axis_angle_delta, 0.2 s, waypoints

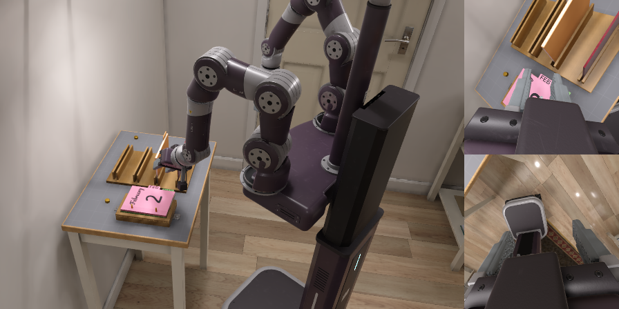R 349 -221 218, 0 0 -100, 0 -100 0, 94. L 423 236 137, 72 -3 -69, -48 -74 -46, 33. Base. Camera -404 932 1018, 49 -63 -61, -76 -65 5

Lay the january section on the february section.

right position: 0.0 0.0 0.0; rotation: -0.95 -0.29 -0.08 0.1
left position: 1.7 0.7 0.1; rotation: -0.76 0.11 -0.64 18.2
base: 0.0 0.0 0.0
